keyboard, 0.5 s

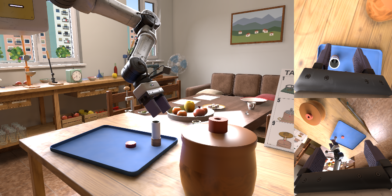R -124 -210 443, 7 99 10, -99 9 -13, 94. L 42 181 743, 52 77 -36, -57 0 -82, 54. Camera 324, 0 18 98, 100 3 0

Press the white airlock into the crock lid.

L> a9 f16 w23 q1
